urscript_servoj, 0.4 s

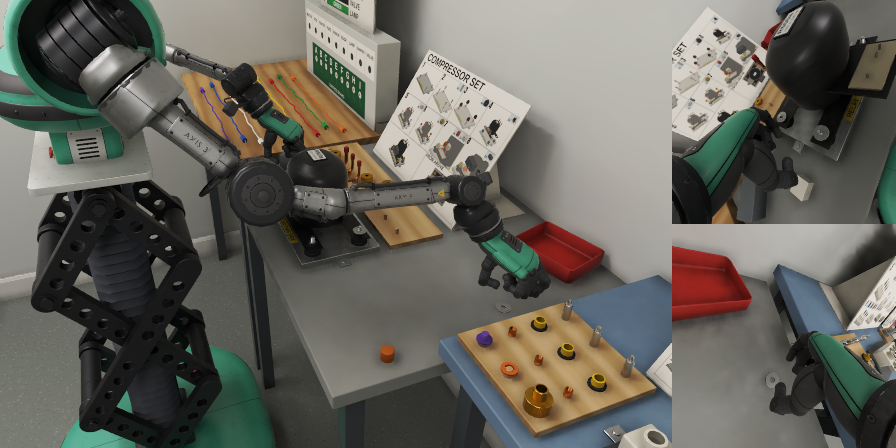R joints 38 20 -7 52 -5 -60 46, 612 -424 834, 0 0 -100, 71 -70 0, 23, tips 16 21 106, 16 73 108, 6 44 75, -10 40 66, -21 39 59. L joints 24 56 -57 124 29 -52 31, 367 110 876, 0 0 -100, -82 58 0, 20, tips 17 -23 107, 17 -71 108, 7 -44 74, -10 -40 66, -21 -39 59. Torso joints 356. Base. Camera 52 -1032 1485, 30 78 -55, 93 -36 -1
servoj([0.6554, 0.3405, -0.1309, 0.9028, -0.0933, -1.0414, 0.8003]) # right
rq_move(194) # right
set_thumb([0.016, 0.021, 0.106]) # right
set_index([0.016, 0.073, 0.108]) # right
set_middle([0.006, 0.044, 0.075]) # right
set_ring([-0.010, 0.040, 0.066]) # right
set_little([-0.021, 0.039, 0.059]) # right
servoj([0.4186, 0.9810, -1.0000, 2.1662, 0.5146, -0.9123, 0.5326]) # left
rq_move(202) # left
set_thumb([0.017, -0.023, 0.107]) # left
set_index([0.017, -0.071, 0.108]) # left
set_middle([0.007, -0.044, 0.074]) # left
set_ring([-0.010, -0.040, 0.066]) # left
set_little([-0.021, -0.039, 0.059]) # left
set_torso([0.356])
set_base([0.000, 0.000, 0.0000])

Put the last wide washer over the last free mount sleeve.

servoj([0.6505, 0.3349, -0.1336, 0.8797, -0.1028, -1.0154, 0.8140]) # right
set_index([0.016, 0.074, 0.108]) # right
servoj([0.4191, 0.9806, -1.0002, 2.1654, 0.5156, -0.9123, 0.5321]) # left
set_base([0.000, 0.000, 0.0001])
